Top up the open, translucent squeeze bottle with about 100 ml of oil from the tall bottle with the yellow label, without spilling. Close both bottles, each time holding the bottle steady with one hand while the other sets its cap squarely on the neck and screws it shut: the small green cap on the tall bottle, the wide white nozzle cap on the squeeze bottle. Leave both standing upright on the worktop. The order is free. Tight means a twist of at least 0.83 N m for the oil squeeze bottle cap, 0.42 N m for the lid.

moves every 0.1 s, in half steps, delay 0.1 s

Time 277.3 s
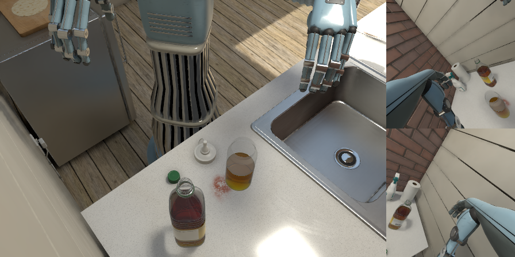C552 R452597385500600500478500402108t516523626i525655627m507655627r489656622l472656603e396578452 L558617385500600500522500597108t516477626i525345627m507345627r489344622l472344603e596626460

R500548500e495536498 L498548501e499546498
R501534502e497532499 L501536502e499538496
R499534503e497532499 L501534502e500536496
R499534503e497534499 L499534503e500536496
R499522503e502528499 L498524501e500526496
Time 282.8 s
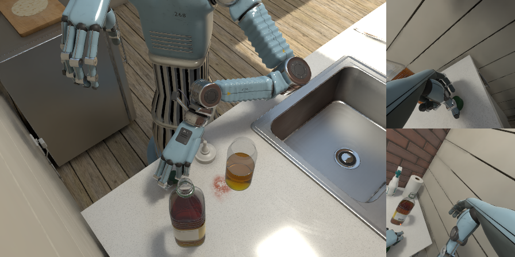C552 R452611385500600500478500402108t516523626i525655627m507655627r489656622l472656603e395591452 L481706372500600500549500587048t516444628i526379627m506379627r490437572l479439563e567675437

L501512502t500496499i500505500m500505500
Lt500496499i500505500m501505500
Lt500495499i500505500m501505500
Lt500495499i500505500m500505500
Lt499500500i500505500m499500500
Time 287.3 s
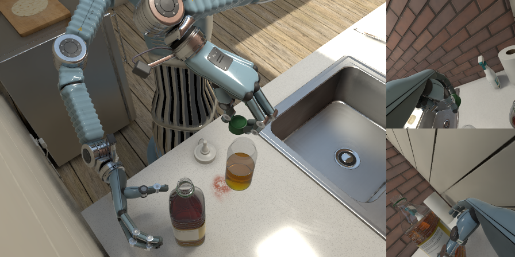C552 R476687334599514496496500400108t516523626i525655627m507655627r489656622l472656603e409651436 L520622353499600501408499540029t516433627i525388627m507388627r490435558l478438551e537590423

L504492499497496499500e492496501
Le498496501
hold
hold
R513502501t500505500i500495500m500495500r500495500l500497502
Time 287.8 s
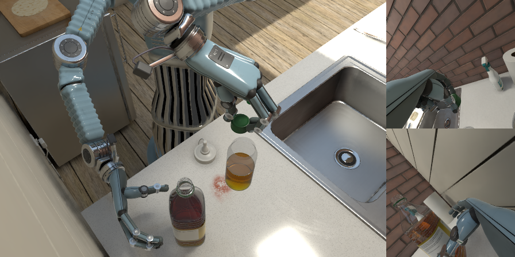C552 R476687334599514496496500400108t516523626i525655627m507655627r489656622l472656603e409651436 L520621353500600500407500537029t516433627i525388627m507388627r490435558l478438551e534588423

R528506500
R546510497t500505500i500495500m500495500r500495500l500497502
R558512494t500504501i500495500m500495500r500495500l500493501
R564516494t500504502i500495500m500495500r500495500
R562516495t500504500i500495500m500495500r500495500l500495500
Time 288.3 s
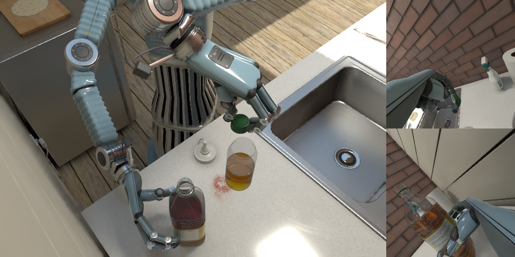C552 R488689333599514496496500400102t516529627i525647627m506648627r489648622l472648607e417654435 L520621353500600500407500537029t516433627i525388627m507388627r490435558l478438551e534588423

R550512495t500506499i500495500m500495500r500495500l500496499
R533508498t500505499i500495500m500495500r500495500l500495500
R516502498t500502500i500495500m500495500r500495500l500495500
R504500500t500502498i500495500m500495500r500495500l500495500
Rt500499500i500495500m500495500r500495500l500495500
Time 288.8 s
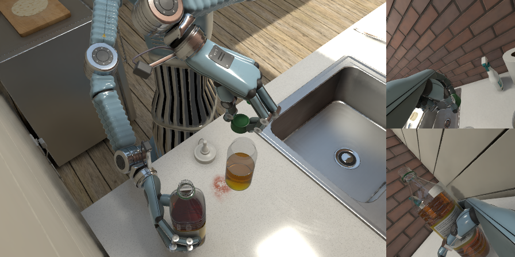C552 R498692332599514496496500400090t516534628i525640627m506640627r489640622l472641606e430658435 L520621353500600500407500537029t516433627i525388627m507388627r490435558l478438551e534588423

Rt500497501i500495500m500495500r500495500l501500500
Rt500498501i500499500m500500501r500499500l500499500
Rt500506500i500497501m500499501r500499500l500499501
Rt500513501i500494501m500498500r500498500l500499501
Rt500516501i500491501m500495500l500498501
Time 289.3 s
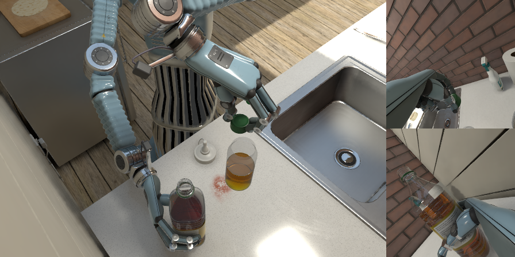C552 R497692332599514496496500400085t516534628i525635628m506636628r489637622l472639606e429658435 L520621353500600500407500537029t516433627i525388627m507388627r490435558l478438551e534588423

R500500500i499491501r500496501l500498501
Ri499489501m500494500
hold
Rl501498501
hold
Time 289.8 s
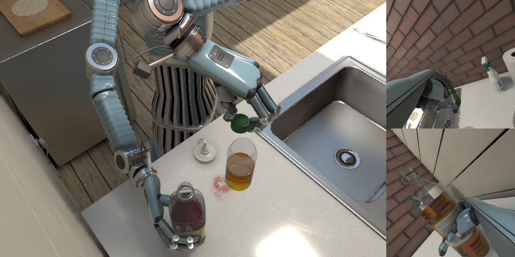C552 R498692332599514496496500400079t517539628i524634628m506635628r489636623l472639606e430658435 L520621353500600500407500537029t516433627i525388627m507388627r490435558l478438551e534588423

hold
R500494500
R498484501
R494466500500498500500
R488448503497496503500
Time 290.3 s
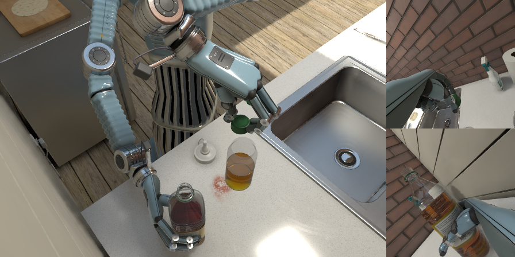C552 R497691332599515496496501400079t516539628i524634628m506635628r488636623l472639607e428657434 L520621353500600500407500537029t516433627i525388627m507388627r490435558l478438551e534588423

R472440507494496513500
R459440510493492520500
R448444514491488525500
R446454521488488530500
R460468535487486533500
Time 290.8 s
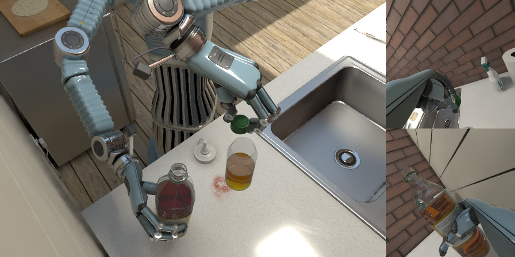C552 R487678334595530501503495400079t516539628i524634628m506635628r488636623l472639607e414644433 L520621353500600500407500537029t516433627i525388627m507388627r490435558l478438551e534588423

R479480549487486533500
R499496558489486532500
R514506563489486532500
R518508557487488533500
R512506542485492534500
